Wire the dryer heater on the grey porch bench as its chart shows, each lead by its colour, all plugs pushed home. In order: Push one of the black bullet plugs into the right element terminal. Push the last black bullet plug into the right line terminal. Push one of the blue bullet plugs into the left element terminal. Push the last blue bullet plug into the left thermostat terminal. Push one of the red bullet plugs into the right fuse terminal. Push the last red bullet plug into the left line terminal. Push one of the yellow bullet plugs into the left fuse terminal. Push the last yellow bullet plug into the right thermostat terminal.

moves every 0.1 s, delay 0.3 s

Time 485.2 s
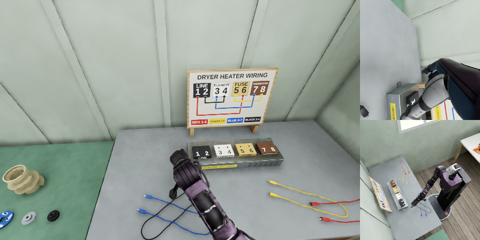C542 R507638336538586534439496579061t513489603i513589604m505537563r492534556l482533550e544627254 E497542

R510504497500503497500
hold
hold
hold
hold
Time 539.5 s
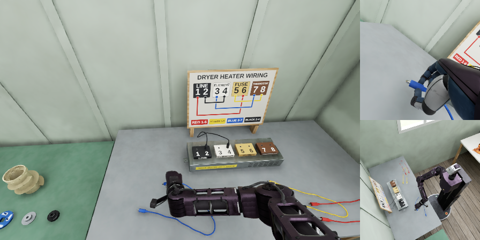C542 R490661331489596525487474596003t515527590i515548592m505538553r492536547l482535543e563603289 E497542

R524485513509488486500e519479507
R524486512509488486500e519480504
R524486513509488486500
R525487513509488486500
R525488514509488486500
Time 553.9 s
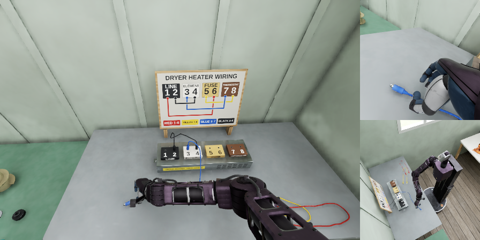C542 R456665318461591484461500592012t514522591i514557591m505536562r492534555l482532550e545604292 E497542

R494504497
R486512494
R480519491
R480522491500499500500
R485519494
R492517496
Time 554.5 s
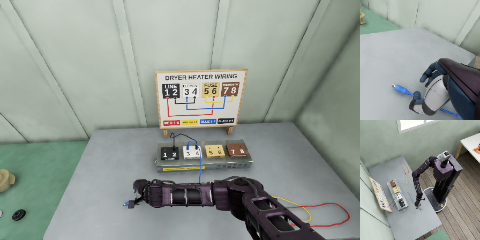C542 R452668316461591483461500592012t514522591i514557591m505536562r492534555l482532550e539606290 E497542

R498511498
R500506499
hold
hold
Rt500505500i500496501
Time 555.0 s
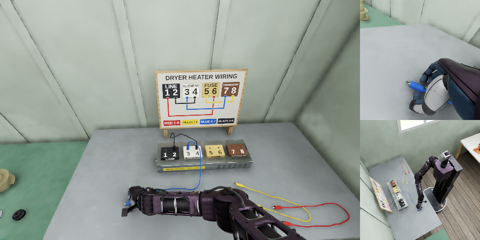C542 R447676314461590483460500592012t514522591i514557591m505536562r492534555l482532550e534609286 E497542

hold
Ri501495500
Ri501494500
Ri501494500
Rt500501500i500497500
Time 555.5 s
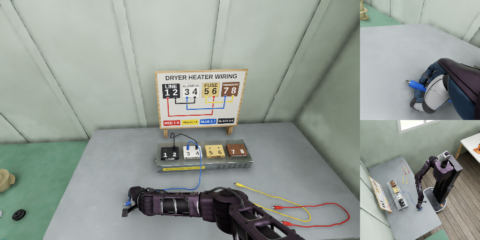C542 R447676314461590483460500592006t514527591i515553592m505536562r492534555l482532550e534609286 E497542

Rt501500499i500498498
Rt501503498i501497497m500500498r500500498l500501498
Rt501505496i501494496m500500497l501500498
Ri501495497r500500497l501500498
Rt501506498i501494498m500500497l501500498
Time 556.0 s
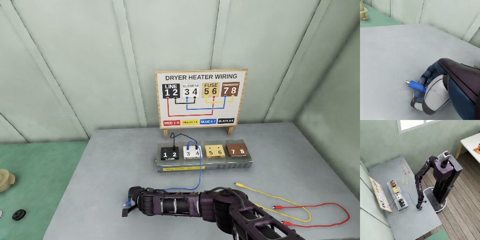C542 R447676314461590483461500592004t515526590i515549591m505536562r492534555l482533550e534609286 E497542

Rr500500498
Rm500500497r500500498l500500498
Rt501507498r500500498l500500498
hold
R501499500i501494497m500500498r500500498l500501498
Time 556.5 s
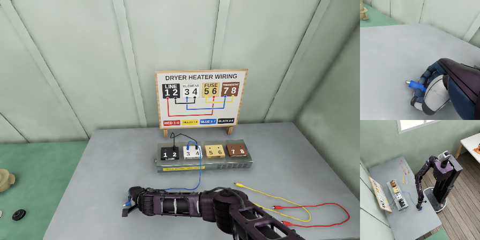C542 R447677314461590483461500592003t515527590i516548591m505537557r492534551l483533546e534609286 E497542

R512494505501500499500
R525488511503499497500e525489513
R536482515507496493500t500506497m500501498r499501499l500501499
R540479516511494490500
R542478517513493487500
